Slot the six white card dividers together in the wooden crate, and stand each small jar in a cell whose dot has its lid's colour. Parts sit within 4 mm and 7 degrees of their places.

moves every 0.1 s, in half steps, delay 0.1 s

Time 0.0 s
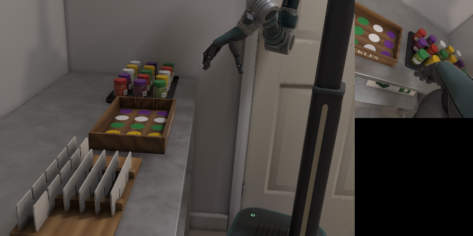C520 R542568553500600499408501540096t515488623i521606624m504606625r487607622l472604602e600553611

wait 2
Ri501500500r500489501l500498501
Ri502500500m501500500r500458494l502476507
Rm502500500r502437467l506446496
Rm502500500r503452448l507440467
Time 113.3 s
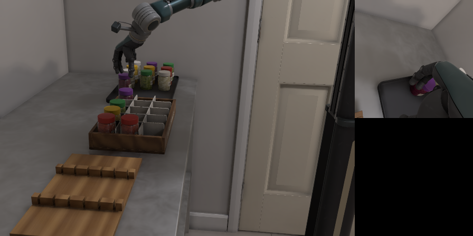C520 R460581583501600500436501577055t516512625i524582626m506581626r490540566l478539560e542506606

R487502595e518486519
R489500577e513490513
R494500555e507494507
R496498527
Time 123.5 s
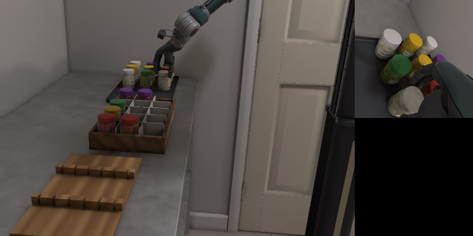C520 R494591620500600500436500577052t515513624i524580625m506580625r490540566l479539560e573493624

Rt500504500i500495500m500495500
Rt500504500i500495500m500495500
Rt500504500i500495500m500495500
Rt500499500i500495500m500501500
Rt500505499i500499499m500498499
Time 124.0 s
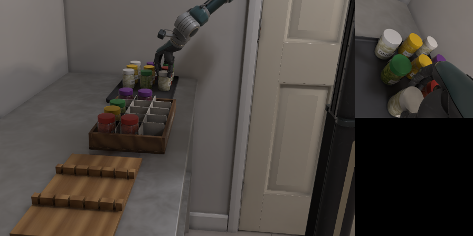C520 R494591620500600500436500577042t515517625i524573626m506574625r490540566l479539560e573493624

Rt501511498i499497499m500496499r500500498l500500498
Rt501516497i499495499m500493498r500500497l501500497
R502494499i499494499r500500497
R502472499i499492499m500492498r500500497l501501497
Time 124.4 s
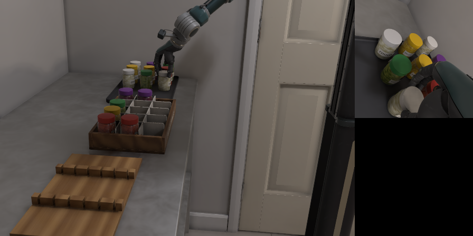C520 R494591619500600500436500577040t515519624i523573625m506574625r490540563l479539557e573493624

R501444497r500500497
R502414496r500500497l500500498
R502400489r500501497l500500498
R490414461
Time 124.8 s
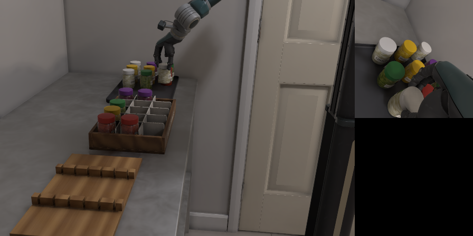C520 R494581619500600500436500577039t515519624i523573625m506574625r490540560l479540555e576488626

R477444426r500501497l500501498e473498496
R466472403
R462490393
R464498389r500501499l500501499
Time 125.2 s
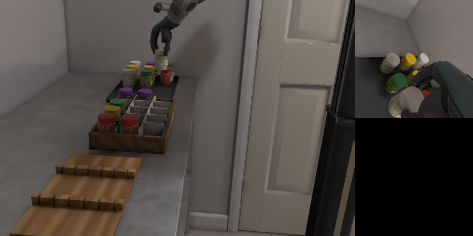C520 R489568606500600500436500577039t515519624i523573625m506574625r490541557l478541552e572487625

R465498391
R466498393e424538459
R463498392e423534453
R463496392e425534447
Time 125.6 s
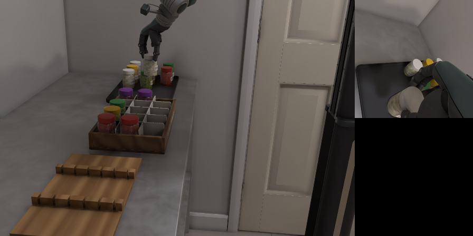C520 R481568583500600500436500577039t515519624i523573625m506574625r490542556l478542551e556497618

R465496391e428534440
R465496391498500501500e429530434
R465498391e430528429
R463498392e433524422
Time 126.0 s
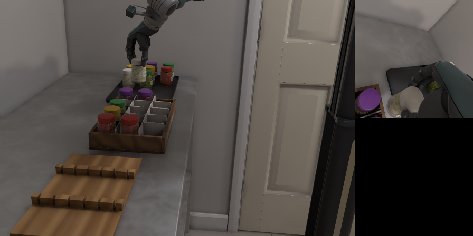C520 R472568560500600500436500577039t515519624i523573625m506574625r490542556l478542551e540504605

R466496395e439520420
R473496414e454514432
R483498439e469508451
R492498470
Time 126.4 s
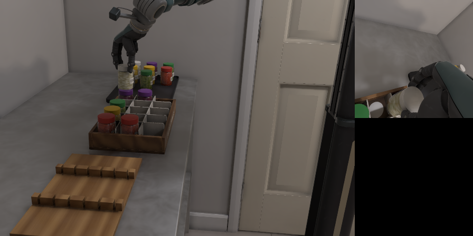C520 R464568538500600500436500577039t515519624i523573625m506574625r490542556l478542551e525509587

hold
hold
hold
R500514500
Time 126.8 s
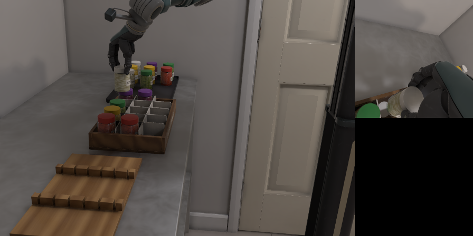C520 R463568536500600500436500577039t515519624i523573625m506574625r490542556l478542551e525509586

R498532504
R501546504
R503550501
R502554499
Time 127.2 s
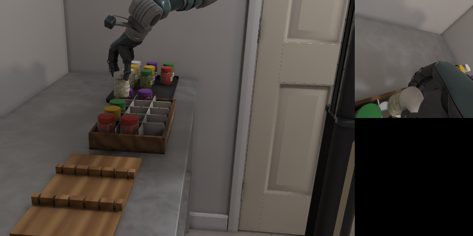C520 R462575537500600500436500577039t515519624i523573625m506574625r490542556l478542551e526513584

R501556497
R502548499e504516488
R503536498e499510488
R502522499
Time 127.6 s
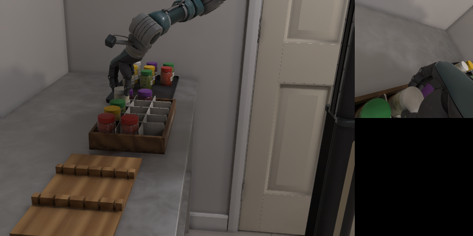C520 R462586537500600500436500577039t515519624i523573625m506574625r490542556l478542551e527516582

R503514498
R502508499
R501506497
hold
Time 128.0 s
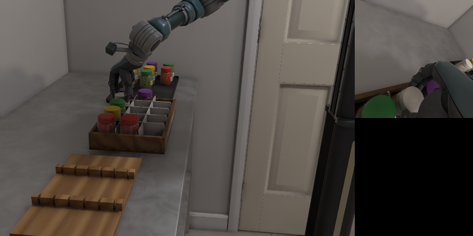C520 R462590537500600500436500577039t515519624i523573625m506574625r490542556l478542551e528517581

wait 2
Rt500507499i500497499m500496499
R502496499t500501500i500500501m500499500
Rt500499500i500501500m500501500
Rt500499500i500502500m500502500
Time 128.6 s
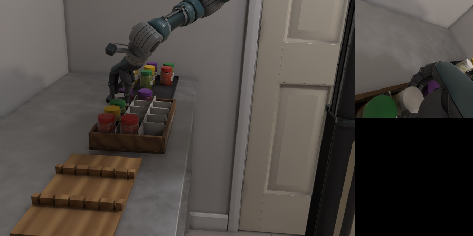C520 R462590537500600500436500577041t515518624i524573626m506574625r490542556l478542551e528517581

R503498498t500498500i500502500m500502500
R503494498t500498500i500503500m500503500
R502474499t500494500i500507500m500506500r500500503l500499501
R502454503t500496500r500499504l501498505
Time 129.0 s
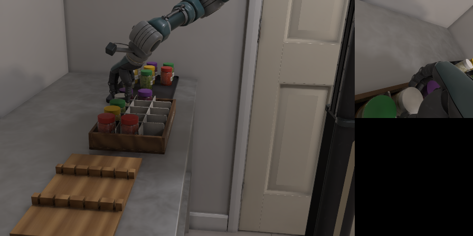C520 R462589537500600500436500577047t515515624i524577626m506578625r490542556l478542551e528517582

R507446529r500497504l500499504
R512452557r500499505l500499502e516466556
R515470586r500500504l500500502e530466569
R518492601r500501503e543474570
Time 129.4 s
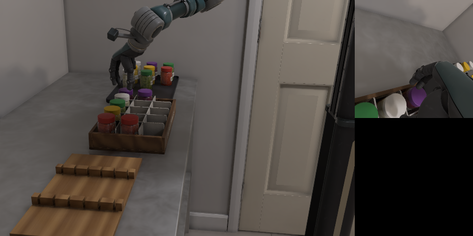C520 R464579545499600500436500577055t515511624i524582626m506582625r490540562l478540555e531510593

R518504606r500500502e550478567
R518506606r500500502l500500502e553476563
R518504606e554476558
R519504608e553474553
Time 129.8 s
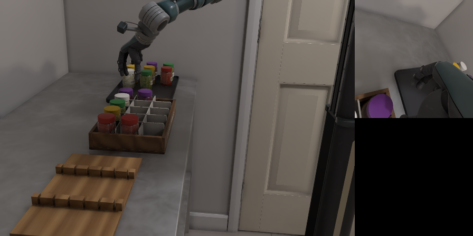C520 R468580569500600500436500577055t515511624i524582626m506582625r490541565l478540558e543505607

R518504609l501499501e551472547
R518504609e550472541
R518504606e549474537
R518504606e546474532
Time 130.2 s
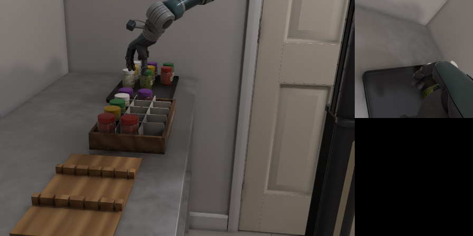C520 R471581593500600499436500577055t515511624i524582626m506582625r490541566l479539559e554499616

R518504606502500499500
R518504601
R514502582
R510500558501500502500
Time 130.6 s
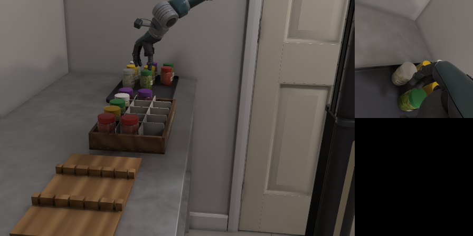C520 R475582613501600500436501577055t515511624i524582626m506582625r490541566l479539559e561496620

R507500529
hold
hold
hold
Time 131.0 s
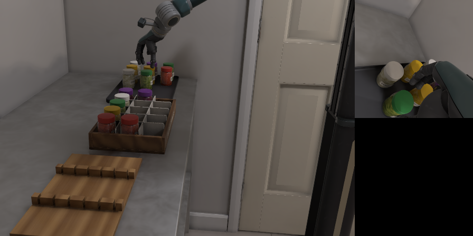C520 R476582621500600500436500577055t515511624i524582626m506582625r490541566l479539559e564494621

hold
R500516500
R500532500
R500540500
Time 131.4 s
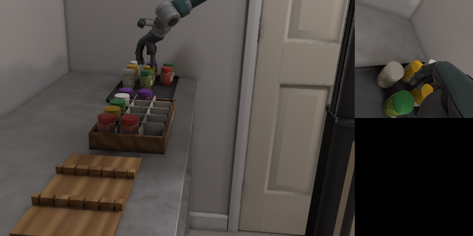C520 R476585621500600500436500577055t515511624i524582626m506582625r490541566l479539559e563496621

R501536497
R502522496
hold
hold
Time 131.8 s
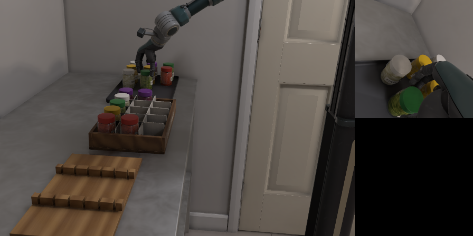C520 R476591621500600500436500577055t515511624i524582626m506582625r490541566l479539559e561499619

hold
hold
Rt500505500i500495500m500495500
hold
Rt500505500i500495500m500495500
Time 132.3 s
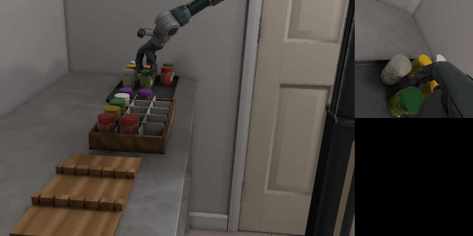C520 R476591621500600500436500577050t515514624i524579626m506579625r490541566l479539559e561499619

Rt500504500i500494500m500495500
Rt500504500i500494500m500495500
Rt500504500i500494500m501500500
Rt500502500i500498500m500499500
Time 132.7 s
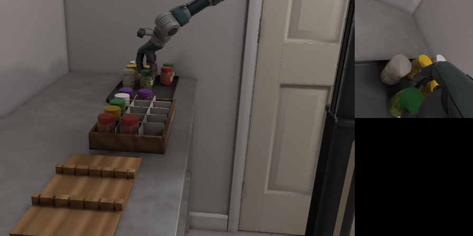C520 R476591621500600500436500577042t515517624i524573626m506575626r490541566l479539559e561499619

Rt501508499i499497499m500496499r500500498l500501499
Rt501513498i499494498m500493498r500500497l500500497
Rt501515497i499493498m500493498l501500497
R502486499t501515497i499492498m500492498r500500497l501501497
R502466499r499500497l501501498
